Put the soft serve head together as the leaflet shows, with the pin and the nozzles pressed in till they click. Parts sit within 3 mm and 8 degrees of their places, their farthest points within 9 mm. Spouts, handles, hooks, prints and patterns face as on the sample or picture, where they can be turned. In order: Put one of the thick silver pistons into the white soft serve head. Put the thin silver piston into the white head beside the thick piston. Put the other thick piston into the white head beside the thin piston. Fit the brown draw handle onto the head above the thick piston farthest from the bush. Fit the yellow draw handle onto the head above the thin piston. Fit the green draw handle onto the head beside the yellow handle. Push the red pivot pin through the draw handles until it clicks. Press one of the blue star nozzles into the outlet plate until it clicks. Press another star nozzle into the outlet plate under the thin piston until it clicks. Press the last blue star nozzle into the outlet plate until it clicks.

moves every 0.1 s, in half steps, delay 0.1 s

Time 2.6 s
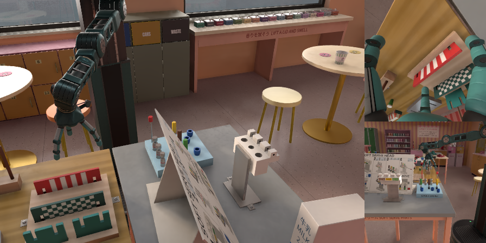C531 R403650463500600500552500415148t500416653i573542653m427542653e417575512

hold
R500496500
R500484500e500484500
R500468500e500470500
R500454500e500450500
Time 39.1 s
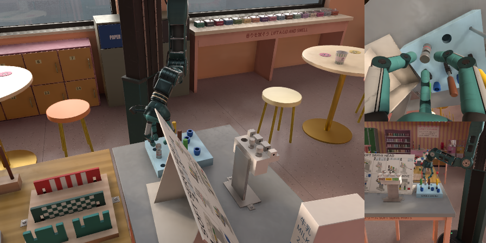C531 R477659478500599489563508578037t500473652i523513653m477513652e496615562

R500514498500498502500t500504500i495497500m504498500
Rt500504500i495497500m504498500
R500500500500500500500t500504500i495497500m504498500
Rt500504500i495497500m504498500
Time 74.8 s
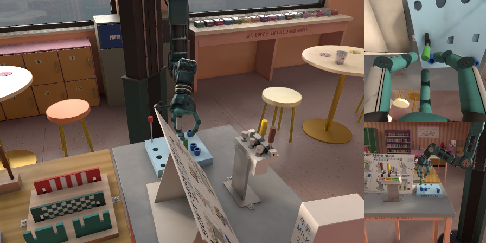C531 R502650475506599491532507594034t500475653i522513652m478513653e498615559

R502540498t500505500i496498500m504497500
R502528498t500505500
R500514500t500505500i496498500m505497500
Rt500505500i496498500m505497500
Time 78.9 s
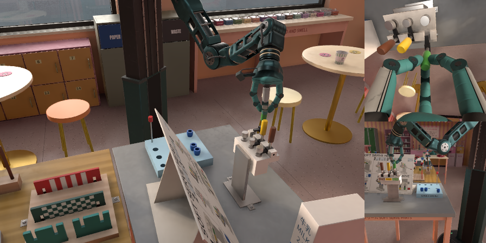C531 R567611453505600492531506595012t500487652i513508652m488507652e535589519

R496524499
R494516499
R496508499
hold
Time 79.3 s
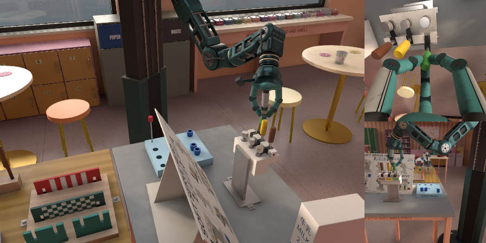C531 R566615453505600493530506595012t500487652i513508652m488507652e534590520

hold
hold
R498498500500498502500
R494498499
R492498498
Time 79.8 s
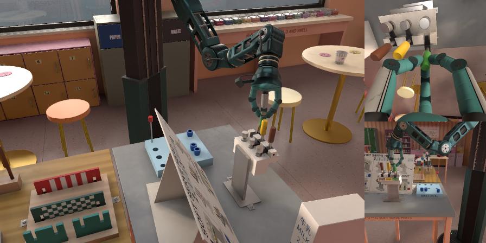C531 R566616453504600493530506595012t500487652i513508652m488507652e533590520

R490500498
hold
R496500499
hold
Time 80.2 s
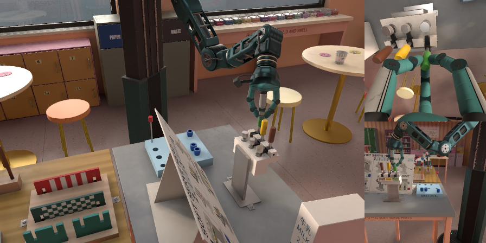C531 R564615452504600492530506595012t500487652i513508652m488507652e533591520

R500500500
hold
R496500499
R491500496
R483500494500502500500
R481500494
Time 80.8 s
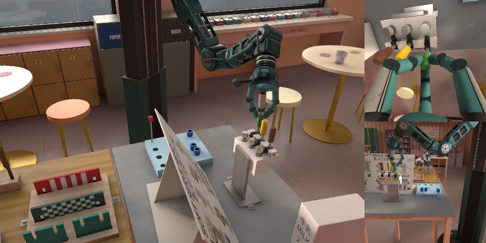C531 R563616452504600492529506595012t500487652i513508652m488507652e532591520

R485502495
R490502498
hold
hold
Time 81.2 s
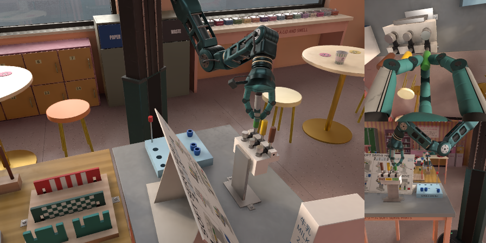C531 R560616451504600492530506595012t500487652i513508652m488507652e531591520

hold
Rt500508496i489494494m511493494
Rt500499500i499500500m501500500
Ri501500500m499500500
Rt500499500i501501500m499501500
Rt500499499i501501499m499501499
Rt500498499i502501499m498501499
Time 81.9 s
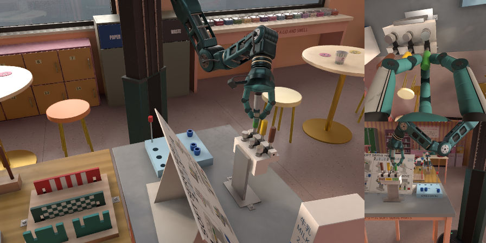C531 R560616451504600492530506595017t500484652i515509652m486508653e531592520

Rt500496500i503502500m497502500
Rm497502500
R500500500i501501500
Rt500499500
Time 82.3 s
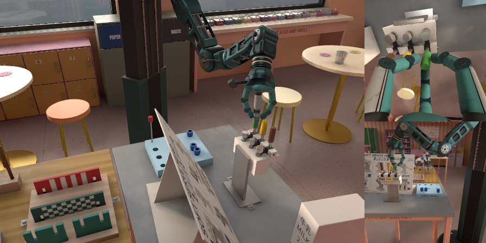C531 R560616451504600492530506595024t500480652i518510652m482510652e531592520

Rt500499500i500500501
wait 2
R500494500t500497500i502501500m498501500
R500486500
R496472501500502500500
R487462505500504500500t500498500i503502500m497501500
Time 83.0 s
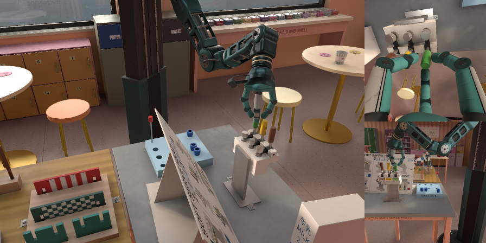C531 R560615451504600492530506595028t500477652i519511653m481511652e531591519

R470460516500508500500t500498500
R451466526502512498500
R430484538504516499500
R415502543504520499500
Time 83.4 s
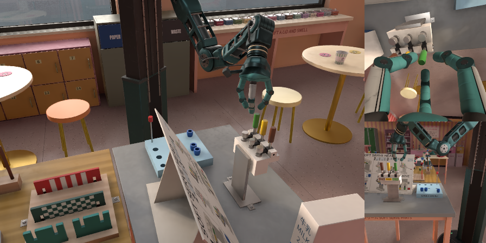C531 R555607454504600492535506593034t500475652i522513653m478512652e530591518

R405522549504520501500
R405534549504520501500
R405540549504518501500
R406540547504518501500
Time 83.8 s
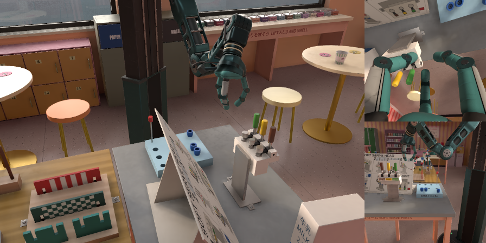C531 R536610463504600494548504588034t500475652i522513653m478513652e520599524

R406538547504518501500
R405536549504520501500
R403532551503520503500
R403528553503520503500
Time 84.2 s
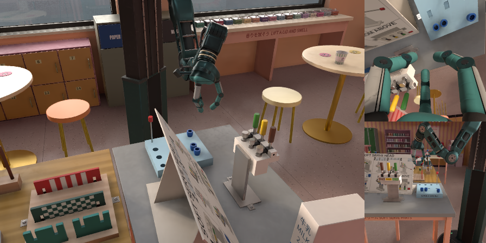C531 R517618473503600496559502581034t500475652i522513653m478513652e509607534

R405524553503520503500
R404524555503520503500
R404522555503520503500
R404524555503520503500
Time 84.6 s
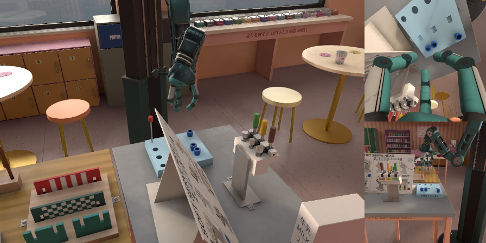C531 R497624484502600497570501572034t500475652i522513653m478513652e501612545

R407530553503522503500
R411536552503522503500
R424538547502520502500
R440536540502516502500
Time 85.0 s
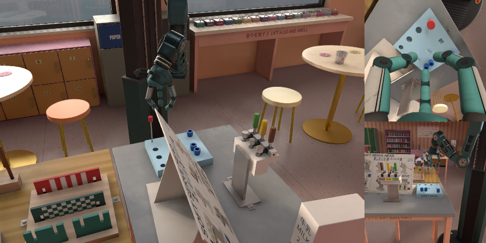C531 R478630495501600499580500560034t500475652i522513653m478513652e496615556

R459530530502512502500
R475522519
R490512508
R498504502500502500500
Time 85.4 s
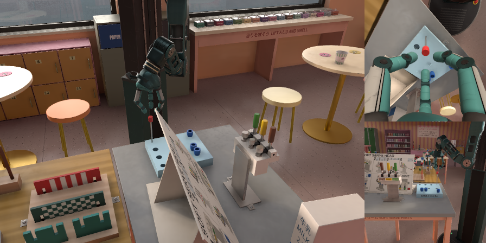C531 R468636502500600500585500553034t500475652i522513653m478513652e496616564

hold
R500500500
R500502500
R500510500
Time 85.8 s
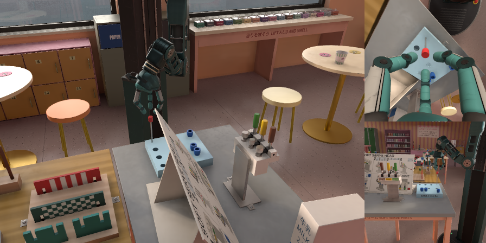C531 R468636502500600500585500552034t500475652i522513653m478513652e496616564

R500520500
R500534500
R500544502500500502500t500502500i497498500m502499500
R500542502t500504500i495497500m504498500
